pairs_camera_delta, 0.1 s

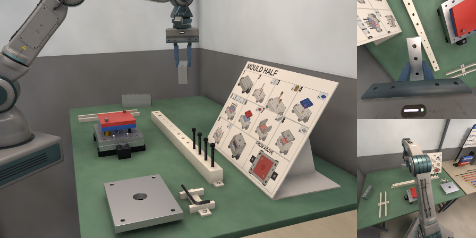R 17 -195 1196, 3 96 29, -100 1 6, 30. Base. Camera 1263, -3 -96 -29

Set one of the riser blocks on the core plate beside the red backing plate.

position x=-44 y=+10 z=-39 rotation rx=+0.4 ry=+13.9 rz=+4.2 grip=-15 | base forward=+0 left=+0 turn_left=+0.0
